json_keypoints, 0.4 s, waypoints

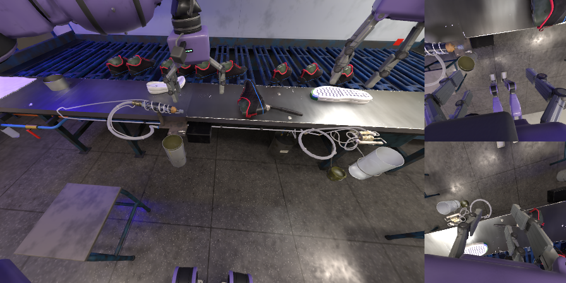R 576 -307 267, -1 0 -100, 46 89 0, 61. L 611 78 173, 1 -9 -100, 8 -99 9, 128. Camera 213 6 424, 64 5 -77, 8 -100 0
{"right": {"points": [576.8, -307.2, 386.9, 557.3, -343.6, 267.1, 594.8, -271.3, 266.7]}, "left": {"points": [610.1, 88.8, 292.4, 617.0, 4.8, 179.4, 604.9, 151.7, 166.4]}}

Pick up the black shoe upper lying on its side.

{"right": {"points": [607.5, -298.2, 367.3, 575.0, -323.5, 247.5, 639.4, -273.6, 247.2]}, "left": {"points": [686.3, -12.0, 256.8, 701.6, -106.3, 153.1, 678.2, 37.1, 124.9]}}
